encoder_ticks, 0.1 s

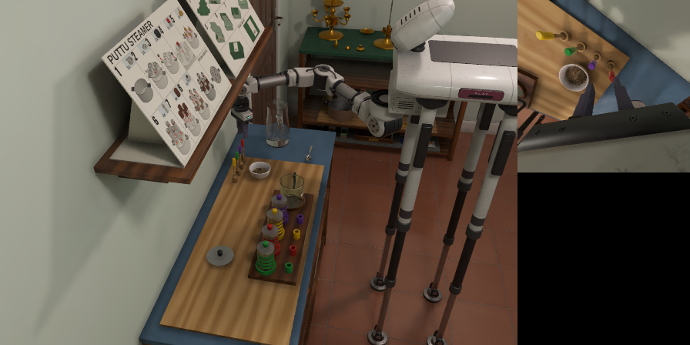R joints 47 99 -92 79 100 -90 -14, 831 -77 960, -1 2 -100, 70 -71 -2, 34. Torso joints 646. Base. Camera 353 1681 2113, 18 -78 -60, -98 -21 -2
2587,3169,1003,2943,3186,1025,1894,34,646,0,0,2048

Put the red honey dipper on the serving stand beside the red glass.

2578,3160,999,2918,3174,1030,1878,34,646,0,0,2048
